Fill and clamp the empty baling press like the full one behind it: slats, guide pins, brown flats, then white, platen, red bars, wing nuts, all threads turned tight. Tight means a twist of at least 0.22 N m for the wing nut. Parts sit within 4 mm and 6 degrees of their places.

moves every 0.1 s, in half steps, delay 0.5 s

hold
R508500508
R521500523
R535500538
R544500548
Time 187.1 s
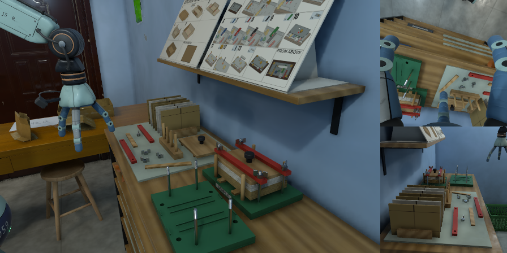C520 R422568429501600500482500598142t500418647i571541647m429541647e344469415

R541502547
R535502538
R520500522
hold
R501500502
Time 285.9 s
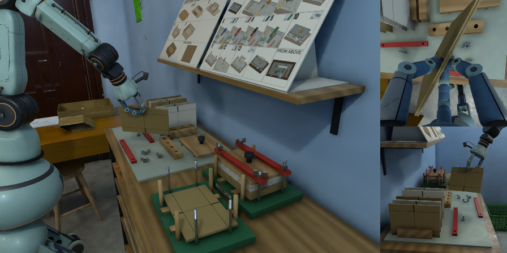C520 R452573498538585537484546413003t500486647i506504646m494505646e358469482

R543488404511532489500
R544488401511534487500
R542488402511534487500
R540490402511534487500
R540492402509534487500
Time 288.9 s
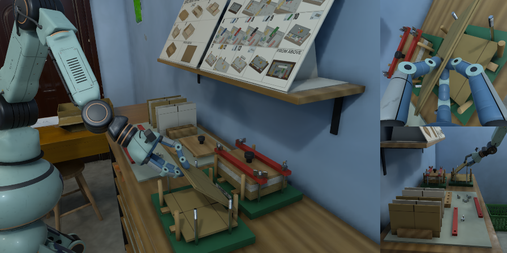C520 R492591405582556490443579475003t500486647i506504646m494505646e399488450

Rt500496500i503502500m496502500
R499496498505492503500t500494500i508504500m491504500
R498496494516480504500t500494499m491504500
R495498491522474506500t500499500i506503501
R494500491522474506500t500502500
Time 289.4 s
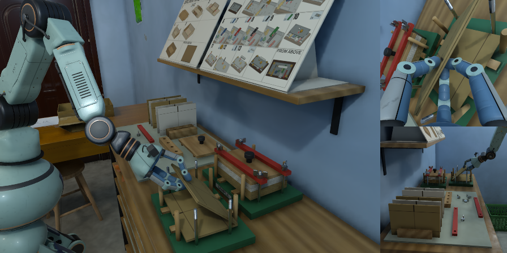C520 R492595406582556490443579475007t500484647i508505646m493506646e402491448

R497498495520476505500
R497498495518476506500i501500500
R488514493517480502500
R476538488516488490500
R472552487512494482500
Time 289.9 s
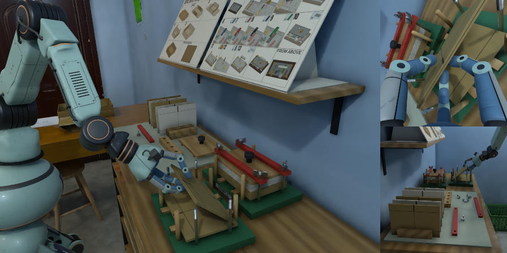C520 R491594405579559514444580477022t500480647i515510647m484510646e401493441

R474556488508498483500
R479554491505500488500
R481546493502500493500
R480532493501500496500
R475520492
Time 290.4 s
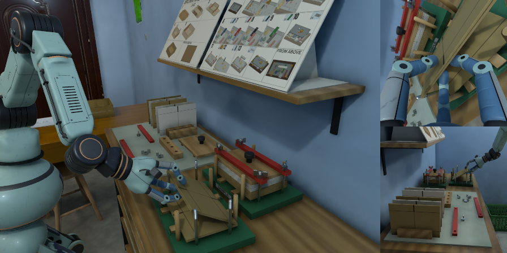C520 R487601403579553531451585481022t500481647i516510647m484510646e403502429

R484510494
R500504500
R509500504
R507500504
R502500501
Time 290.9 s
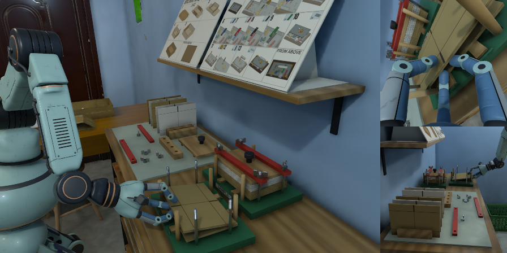C520 R481611400582546533457589483022t500481647i516510647m484510646e404510421

hold
hold
R495500497
R488502495
R486502495
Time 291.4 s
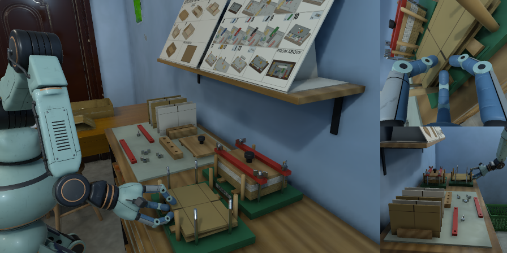C520 R482612401582546533457589483022t500481647i516510647m484510646e405510421

R488502495
hold
hold
R500500500
hold
R498496499
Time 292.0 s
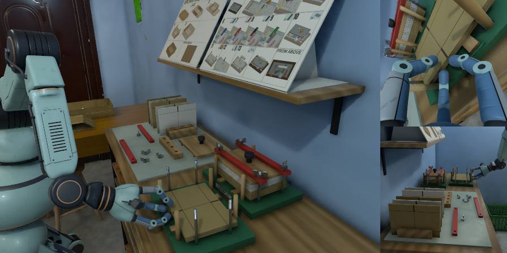C520 R479612400582546533457589482022t500481647i516510647m484510646e404510420

R484478494
R469458494498498501500t500499500i501500500m499500501
R458446520493492504500
R453442550488486507500m499500500
R456446574484480510500
R461454587482476511500
R467464596480474511500
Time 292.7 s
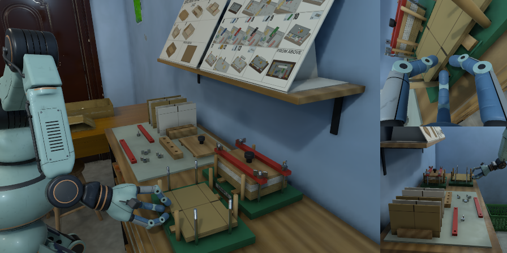C520 R477609399582547532457589482022t500481647i516510647m484510646e400506421

R475470600480474511500
R482474604478474512500
R487476605480476511500
R490478604480476511500
R492480603480474510500
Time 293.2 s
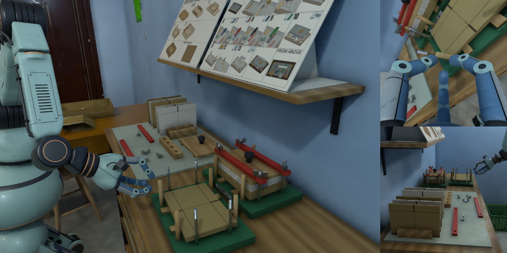C520 R464595419571559538455580461024t500480647i517510647m483510646e392488438

R493482605480474510500
R492484603482476509500
R494484603481476507500
R494484603481476505500
R493484607483476505500
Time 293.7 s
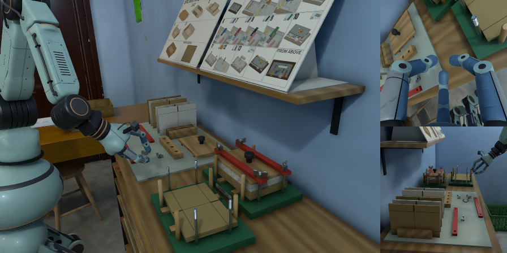C520 R461589444557572539458567439024t500480647i517510647m483510646e384477461

R493486605483478505500
R494488603482478503500
R494488603484476500500
R495488605484476500500
R495488607485476500500
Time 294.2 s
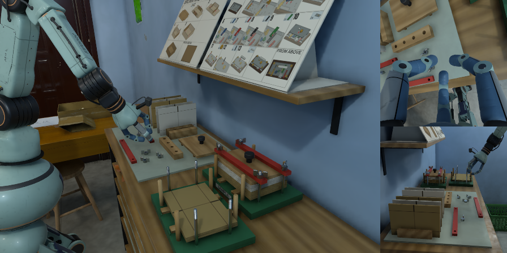C520 R458585476542584535472549418024t500480647i517510647m483510646e373472477

R493490605485476498500
R492490603485476498500
R493490605486478495500
R495492605486478495500
R495494607486478495500
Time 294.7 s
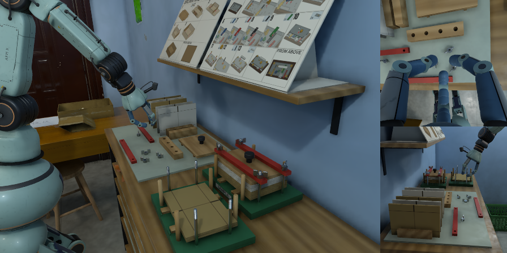C520 R457582506534589529491534406024t500480647i517510647m483510646e368471484

R495494605488478495500
R497496606488478495500
R499498606488480495500
R504500609488482495500
R507502606490484492500
